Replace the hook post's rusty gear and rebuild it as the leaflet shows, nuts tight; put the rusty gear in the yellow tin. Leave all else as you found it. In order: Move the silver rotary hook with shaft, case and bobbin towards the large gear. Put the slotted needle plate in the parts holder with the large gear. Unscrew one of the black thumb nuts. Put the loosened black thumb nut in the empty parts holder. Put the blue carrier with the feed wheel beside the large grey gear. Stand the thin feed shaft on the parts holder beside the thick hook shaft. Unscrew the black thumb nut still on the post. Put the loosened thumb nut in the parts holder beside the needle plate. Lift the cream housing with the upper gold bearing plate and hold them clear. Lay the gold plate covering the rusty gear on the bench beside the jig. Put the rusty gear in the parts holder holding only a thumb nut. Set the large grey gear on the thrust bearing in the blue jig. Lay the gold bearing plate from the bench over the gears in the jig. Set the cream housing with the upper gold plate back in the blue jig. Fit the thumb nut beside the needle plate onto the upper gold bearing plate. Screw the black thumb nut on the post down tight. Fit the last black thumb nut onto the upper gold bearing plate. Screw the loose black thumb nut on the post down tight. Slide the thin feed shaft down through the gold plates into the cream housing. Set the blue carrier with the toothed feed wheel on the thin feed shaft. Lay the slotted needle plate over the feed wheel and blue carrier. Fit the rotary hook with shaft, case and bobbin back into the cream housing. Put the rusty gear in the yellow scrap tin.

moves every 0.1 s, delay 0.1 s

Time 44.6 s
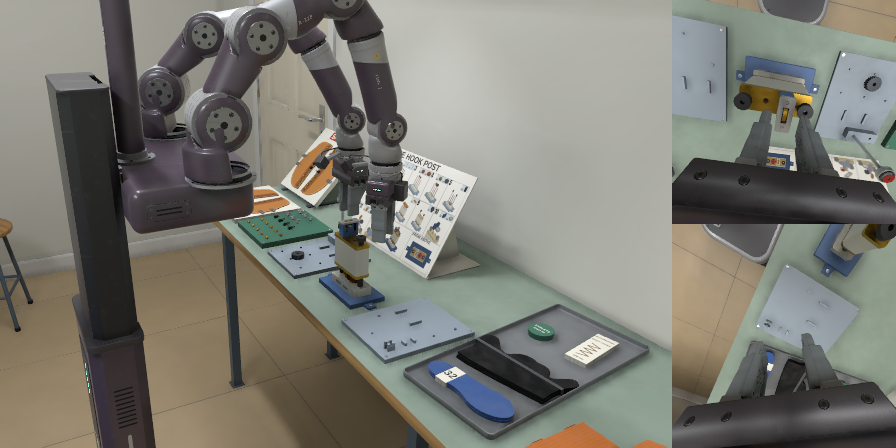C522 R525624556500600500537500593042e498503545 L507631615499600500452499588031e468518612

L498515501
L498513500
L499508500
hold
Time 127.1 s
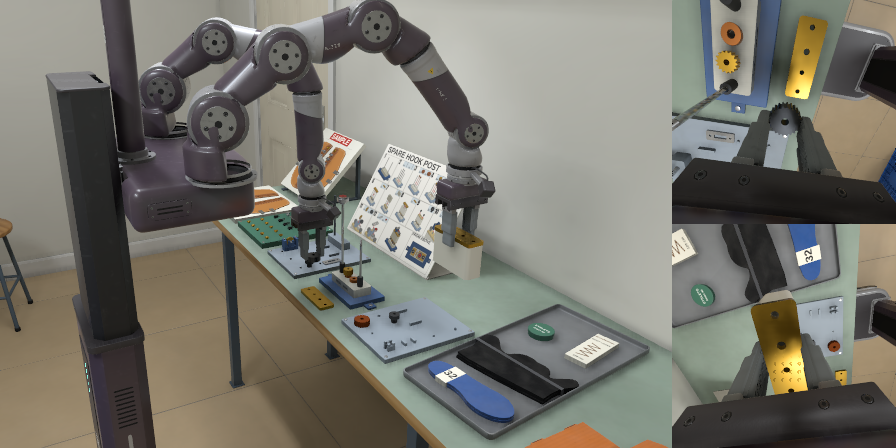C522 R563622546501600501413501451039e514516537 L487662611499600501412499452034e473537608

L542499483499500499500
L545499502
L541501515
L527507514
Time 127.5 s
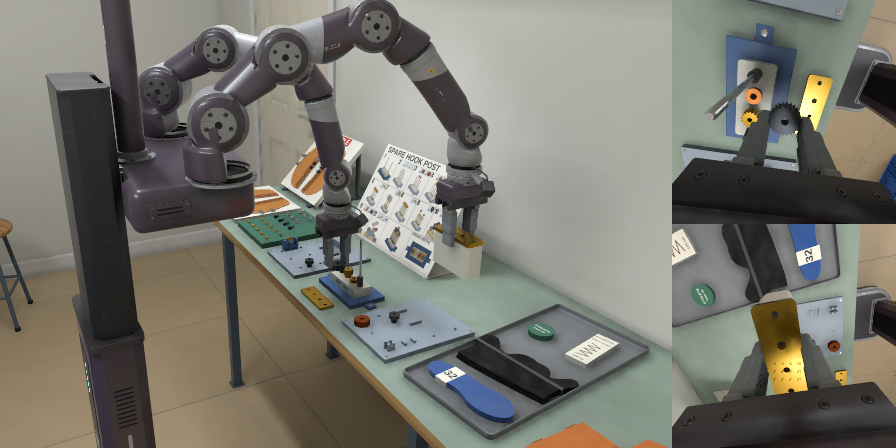C522 R563622546501600501413501451039e513515537 L504662607499600500412499452034e476542607

L512511508
L502508503
hold
L498499500
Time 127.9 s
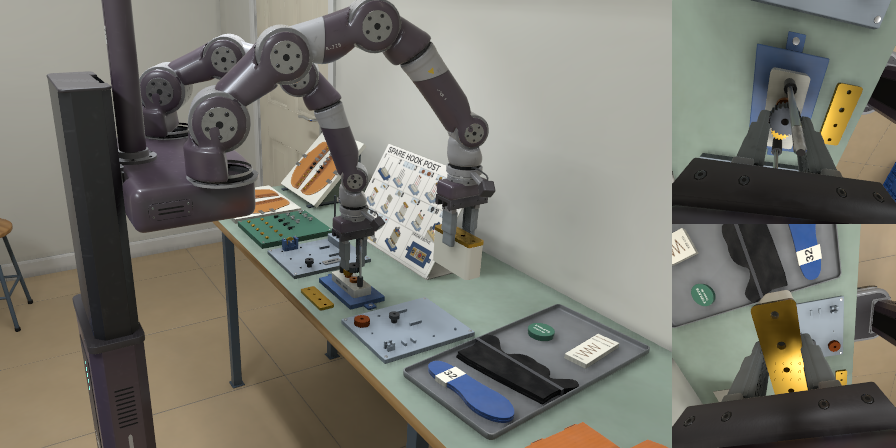C522 R563622546501600501413501451039e513515537 L510665610499600500412499452034e477547609

hold
hold
hold
hold
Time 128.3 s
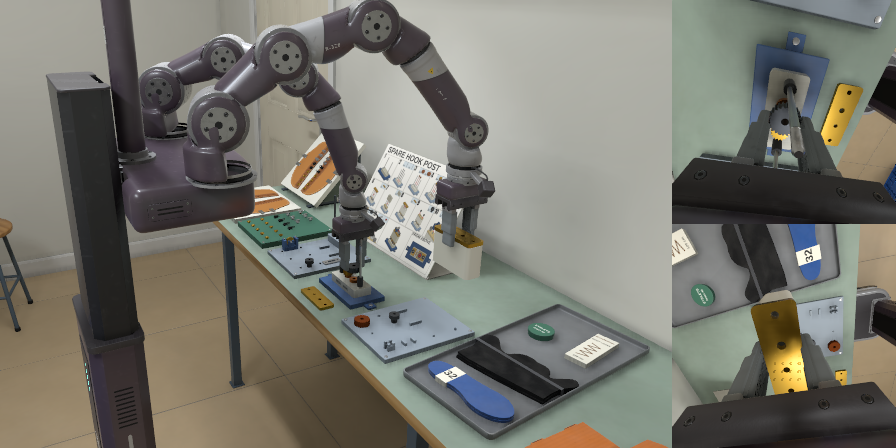C522 R563622546501600501413501451039e513515537 L510666610499600500412500452034e477547609

L499504500
L499510499
L499512500
L498510500
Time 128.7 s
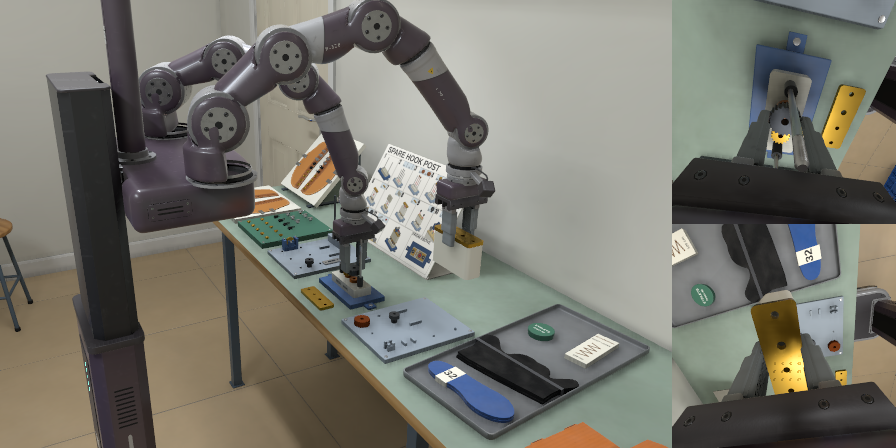C522 R563622546501600501413501451039e513515537 L510669610499600500412499452034e478551608

L498505501
hold
hold
L498499500500500500512
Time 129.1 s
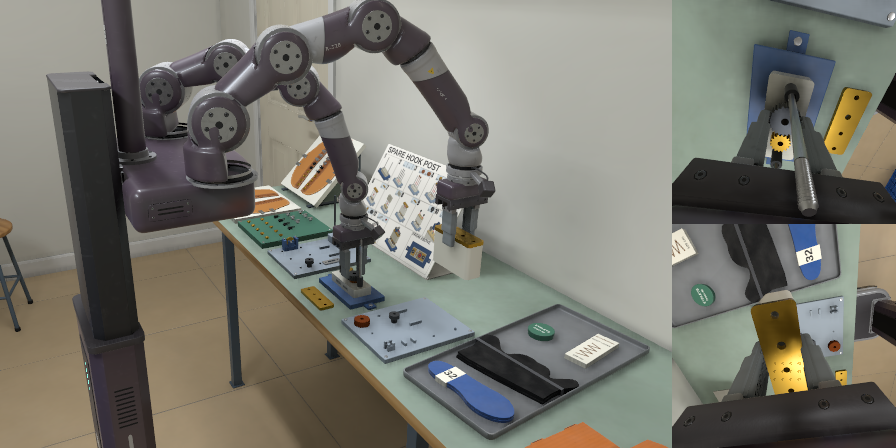C522 R563622546501600501413501451039e513515537 L510671610499600500412500452034e478552609

hold
hold
hold
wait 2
L499492500
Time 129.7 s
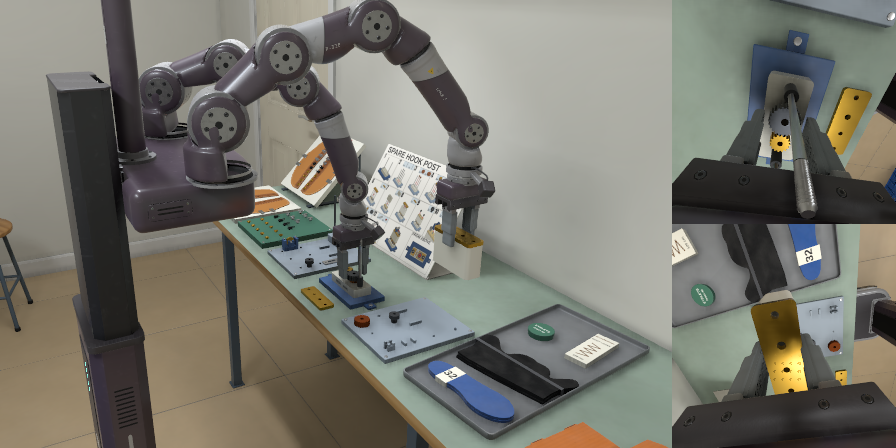C522 R563622546501600501413501451039e513515537 L510671610499600500412499452046e478552609

L497484499
L488480495
L477481489
L467491483
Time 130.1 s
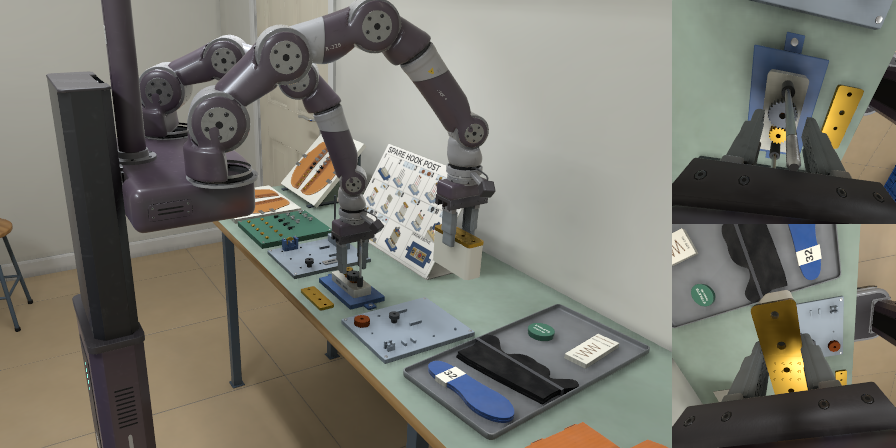C522 R563622546501600501413501451039e513515537 L508665608500600500412500452046e476544607

L460503479500500500506
L461516481
L469524485
L479524491
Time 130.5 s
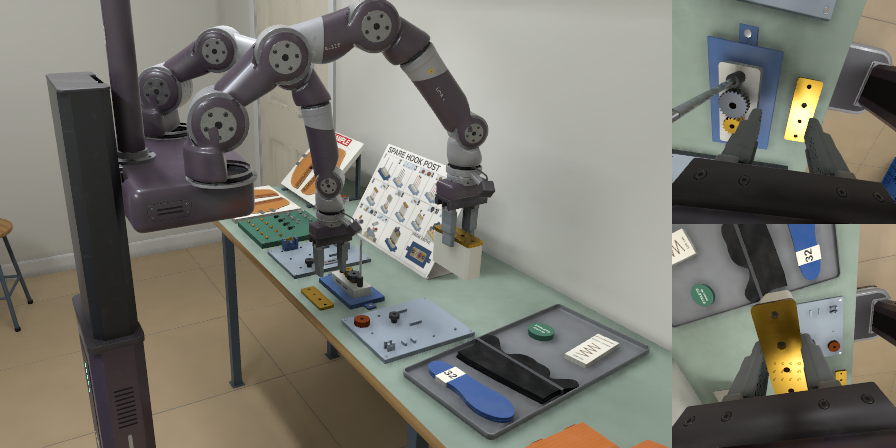C522 R563622546501600501413501451039e513515537 L493668600500600501412500452052e474545600

L488518496
L495508499
L497502500
hold
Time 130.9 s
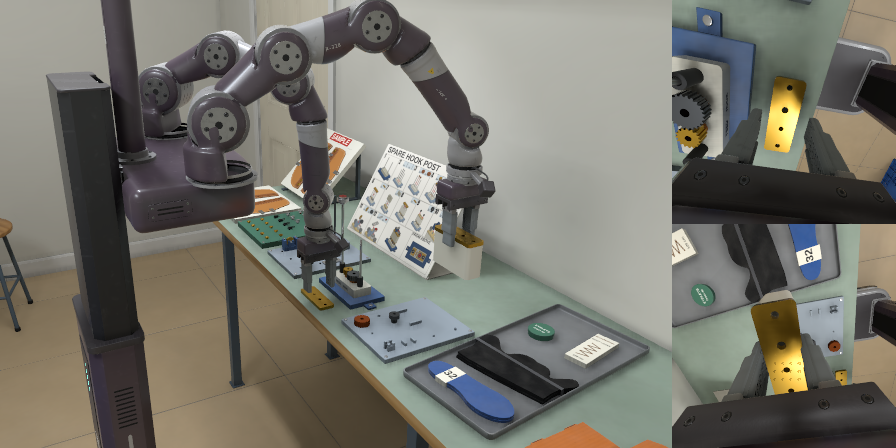C522 R563622547501600501413501451039e513515537 L489675598499600500412500452052e474550599

hold
L498508500
L498517500
L498520501
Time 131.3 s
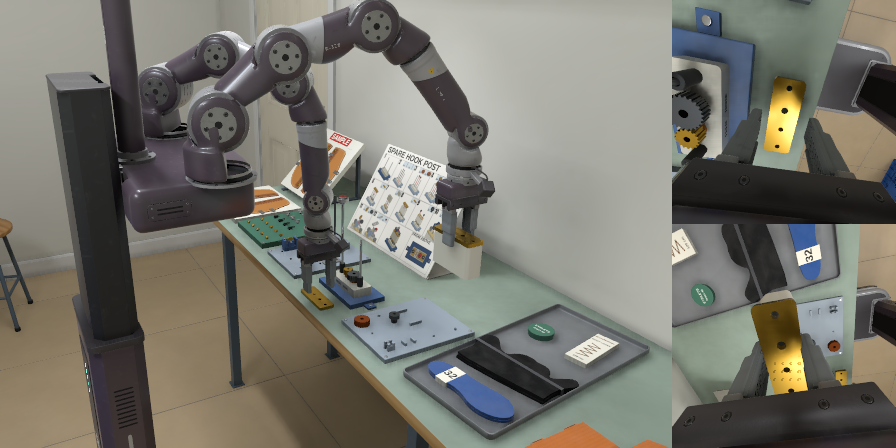C522 R563622546501600501413501451039e513515537 L489677598499600500412500452052e474553599

L499517501
L499510500
L498503500500500500500
hold
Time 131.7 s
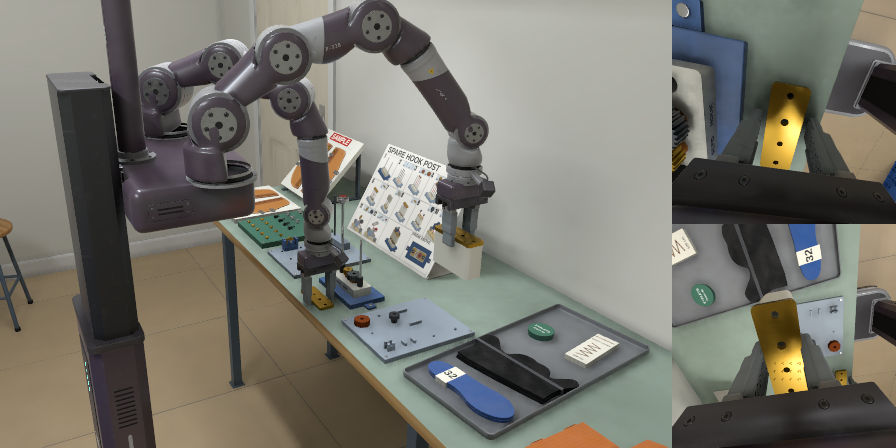C522 R563622546501600501413501451039e513515537 L489683598499600500412499452052e475558599

hold
L499498500500500500460
L499498500500500500460
L499499501500500499460
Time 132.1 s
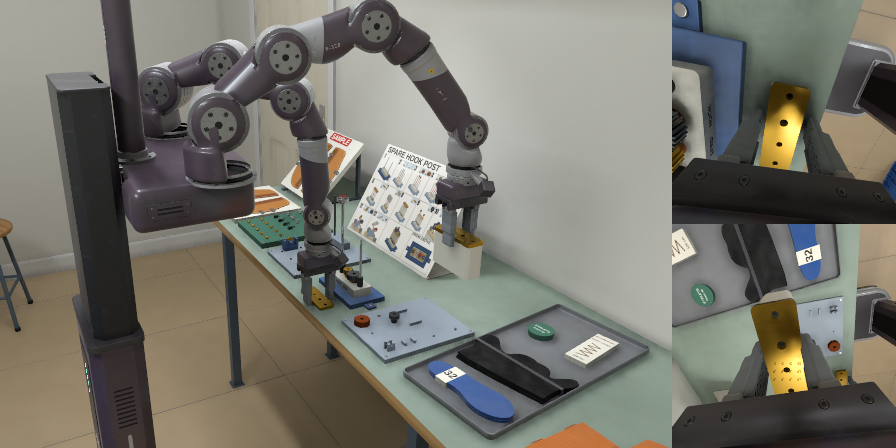C522 R563622546501600501413501451039e513515537 L489683598499600500412499452039e475558599

L498499501500500499490
L498499500500500500490
L498499500499500500490
hold
